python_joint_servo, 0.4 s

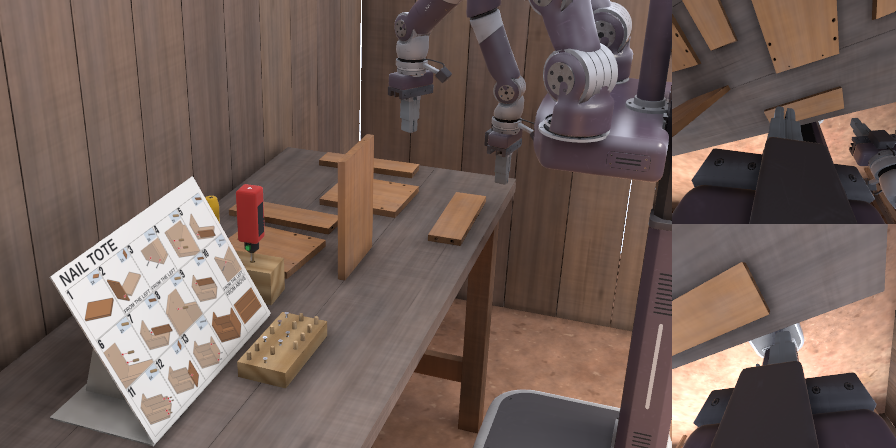R joints 1 43 37 123 0 -24 11, 259 -194 823, 1 0 -100, -21 -98 0, 0. L joints -31 24 49 58 -2 50 2, 448 -36 983, -1 4 -100, -51 -86 -3, 3. Torso joints 779. Base. Camera -120 1880 1663, 33 -85 -42, -93 -36 0
right.servo_j([0.022, 0.755, 0.651, 2.143, 0.003, -0.418, 0.184])
right.gripper.move(0.000)
left.servo_j([-0.539, 0.419, 0.859, 1.013, -0.036, 0.877, 0.032])
left.gripper.move(0.003)
torso.move(0.779)
base.move(0.000, 0.000, 0.000)

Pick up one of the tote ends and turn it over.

right.servo_j([0.023, 0.755, 0.652, 2.144, 0.001, -0.419, 0.185])
left.servo_j([-0.640, 0.796, 0.682, 0.733, -0.003, 0.933, 0.522])
left.gripper.move(0.000)
